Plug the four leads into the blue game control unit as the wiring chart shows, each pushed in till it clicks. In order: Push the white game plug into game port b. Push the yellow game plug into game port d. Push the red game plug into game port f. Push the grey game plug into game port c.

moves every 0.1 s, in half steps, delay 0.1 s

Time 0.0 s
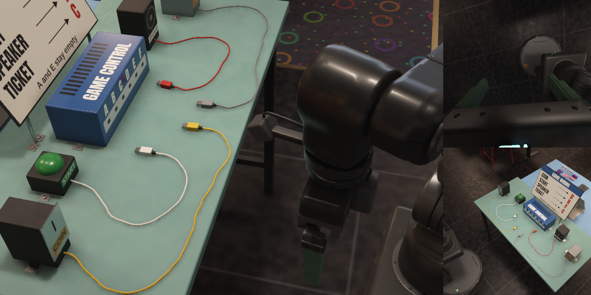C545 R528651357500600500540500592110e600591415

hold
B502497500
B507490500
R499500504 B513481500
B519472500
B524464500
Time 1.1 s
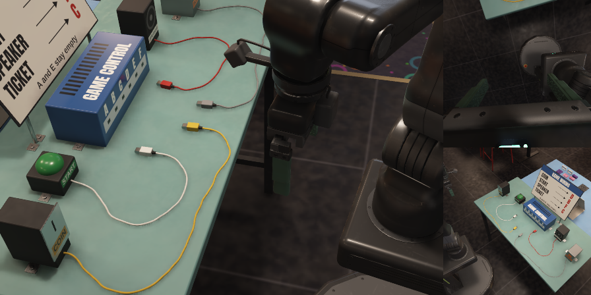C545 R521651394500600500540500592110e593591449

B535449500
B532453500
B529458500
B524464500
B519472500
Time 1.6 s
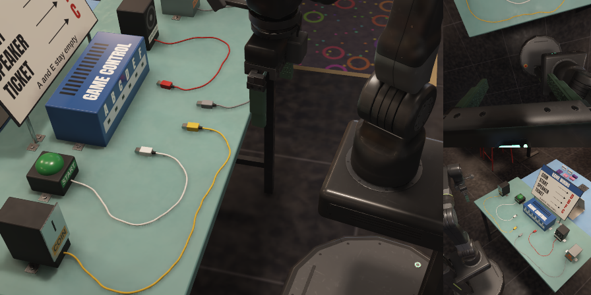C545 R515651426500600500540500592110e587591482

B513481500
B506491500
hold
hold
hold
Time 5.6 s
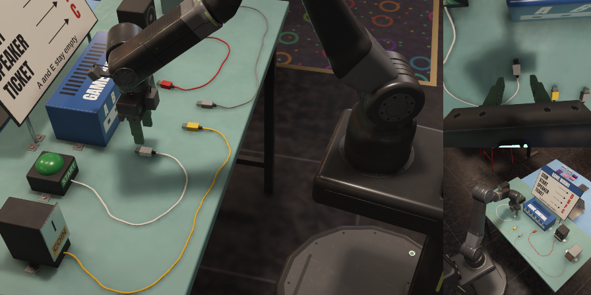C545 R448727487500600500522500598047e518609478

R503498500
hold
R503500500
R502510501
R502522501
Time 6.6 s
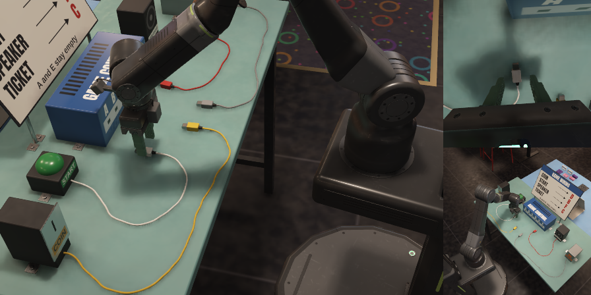C545 R448738487500600500522500598047e513613478

R502512501500500503460
R503506500500500500460
R503502500500500500460
hold
R502498501500500500464
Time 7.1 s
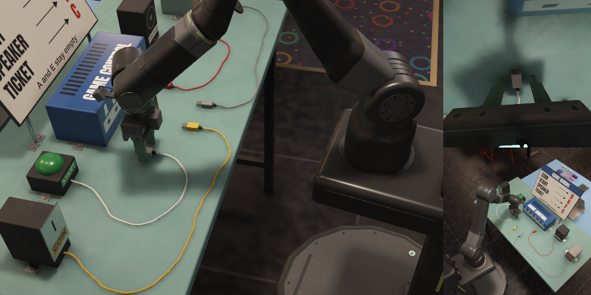C545 R448742487500600500522500598036e510615477

hold
hold
hold
hold
R503482502
R503462507
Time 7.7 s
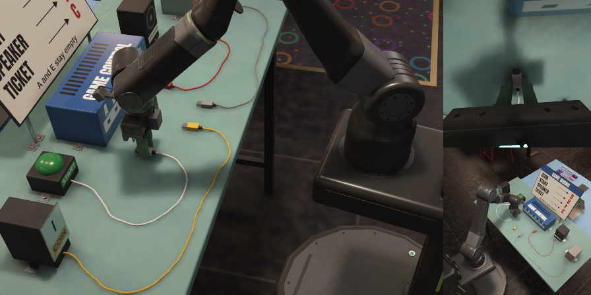C545 R448741487500600500522500598017e510615477

R500444527
R498438552500502500500
R491458575500504500500
R486486586500504500500
R477502572
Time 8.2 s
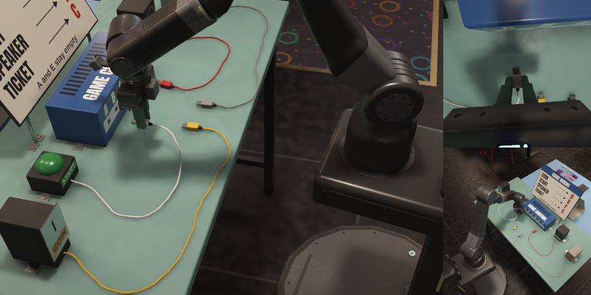C545 R446729500500600500524500597017e516610483

R470508550500502500500
R473506528502502501500
R482504512502502501500
R493500503
hold
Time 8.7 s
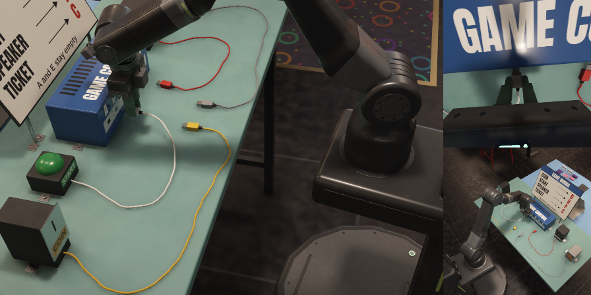C545 R440731510500600500526500597017e510615489

hold
R500498500498500499500
R496498502498500496500
R493498503497500493500
R493498503499500492500
R493498503499500492500
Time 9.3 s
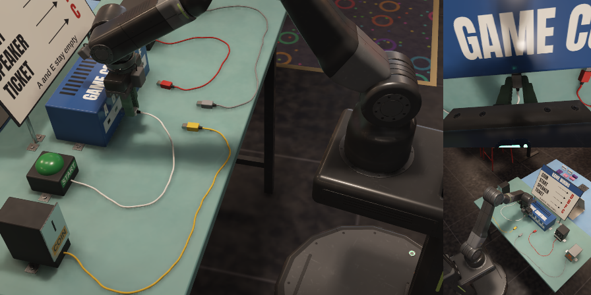C545 R438731510503600499526500597017e508617490

R493498503497500493500
R494498505497500493500
R494498505499500494500
R490500503
R490498503
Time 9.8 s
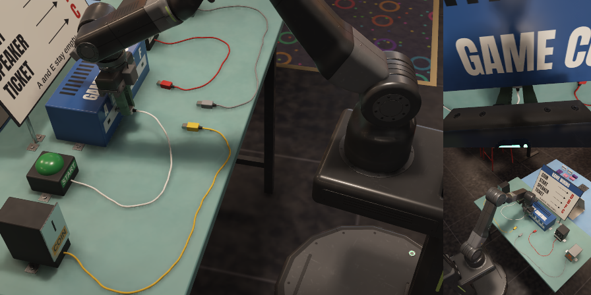C545 R436731511510599497526500597017e504620491

R490498503
R487500505
R487502505
R487502505
R483502507
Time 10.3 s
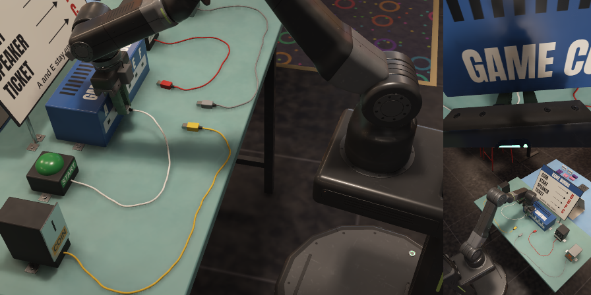C545 R434730511511599497526500597017e502622491

R480502508
R478502507
R480502508
R484502506
R487502505
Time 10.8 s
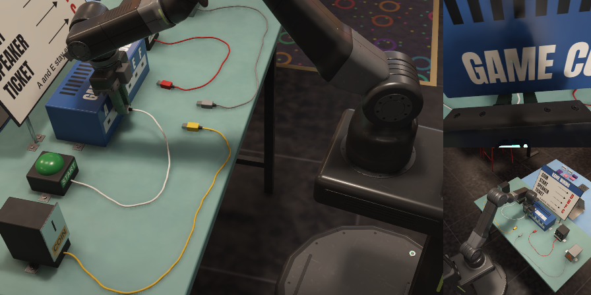C545 R434730512513599496526500597017e501624491

R492502504
R493502503
hold
hold
hold
R496502502501500508500
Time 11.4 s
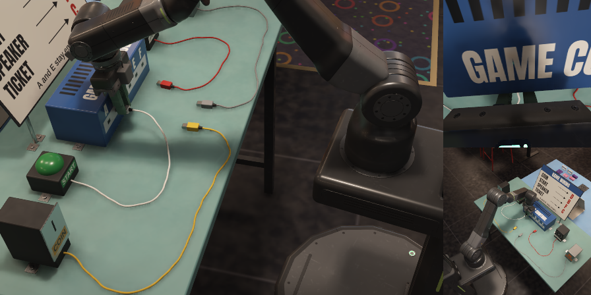C545 R434730512512599497526500597017e502622491

R499502502504500515500
R500502503504500512500
R499500502501500506500
R496500502
R492500504
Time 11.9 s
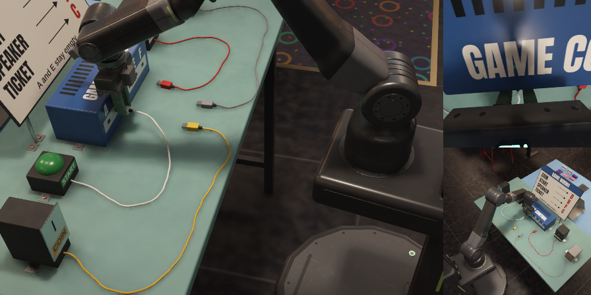C545 R434731512505600499526500597017e504620490

R489500505
R485500507
R484500506
R484500506
hold
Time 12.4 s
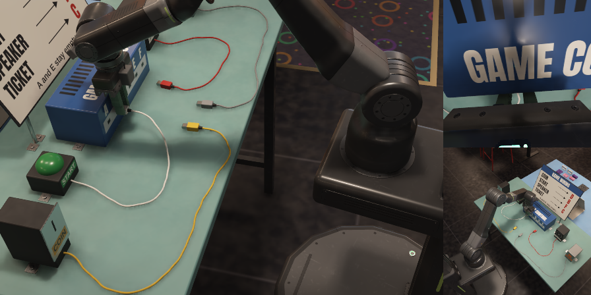C545 R433731512506600498526500597017e503621491

R492500504
R496500502
R499500502
R502500501
hold
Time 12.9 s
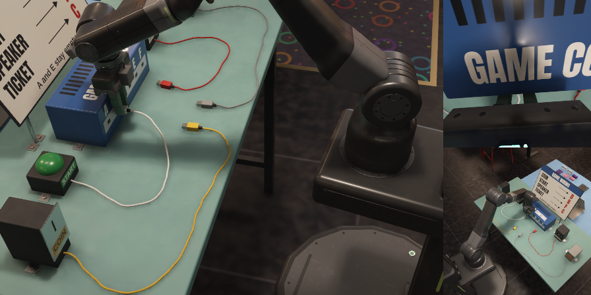C545 R433731512504600498526500597017e504621491

hold
R502498501
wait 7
R503498500500500500519
hold
hold
hold
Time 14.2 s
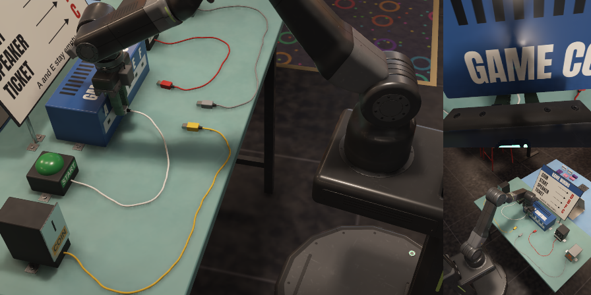C545 R433731512504600499526500597032e504620490

hold
R507486500
R516472499502500501510
R543466494500498503500
R574468489
